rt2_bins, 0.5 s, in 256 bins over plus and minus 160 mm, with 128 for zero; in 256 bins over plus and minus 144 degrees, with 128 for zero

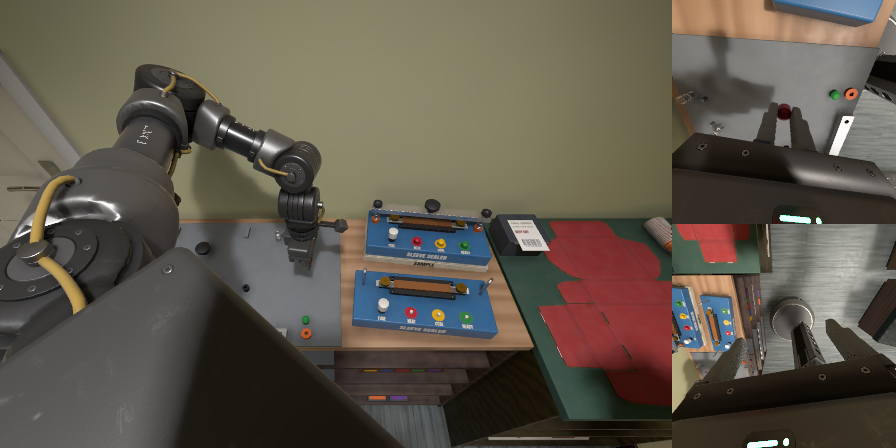R 370 -290 1365, 0 0 -100, -61 -79 0, 110. L 389 373 971, 0 0 -100, -87 -50 0, 18. Head 40 49. Camera 110 50 1595, 51 42 -75, 64 -77 0

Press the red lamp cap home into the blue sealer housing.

0 128 128 128 128 128 128 0 156 41 152 128 128 126 226 128 128
